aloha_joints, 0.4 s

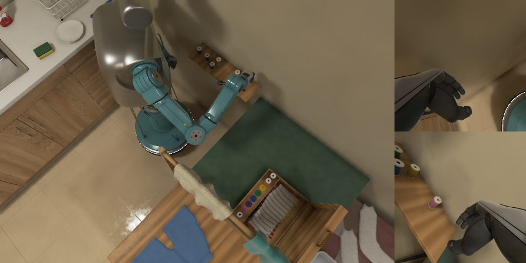R joints 36 43 -24 112 56 -73 -12, 512 -230 986, 17 -3 -98, 70 70 10, 41, tips 15 19 124, 21 75 125, 4 74 125. L joints 2 34 -66 65 -11 -39 118, 163 293 513, -26 -21 -94, -72 -60 34, 30, tips 15 -24 124, 21 -69 125, 4 -69 125. Torso joints 346. Base. Camera 161 -876 2226, 4 35 -94, 97 -25 -6
[0.032, 0.587, -1.159, 1.131, -0.192, -0.679, 2.065, 0.31, 0.015, -0.024, 0.124, 0.021, -0.069, 0.125, 0.004, -0.069, 0.125, 0.629, 0.757, -0.420, 1.947, 0.971, -1.266, -0.201, 0.42, 0.015, 0.019, 0.124, 0.021, 0.075, 0.125, 0.004, 0.074, 0.125, 0.346, 0.000, 0.000, 0.000]

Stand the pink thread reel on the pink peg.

[0.032, 0.587, -1.159, 1.130, -0.192, -0.678, 2.065, 0.31, 0.015, -0.024, 0.124, 0.021, -0.069, 0.125, 0.004, -0.069, 0.125, 0.690, 0.730, -0.482, 1.902, 1.161, -1.277, -0.483, 0.42, 0.015, 0.019, 0.124, 0.021, 0.075, 0.125, 0.004, 0.074, 0.125, 0.346, 0.000, 0.000, 0.000]
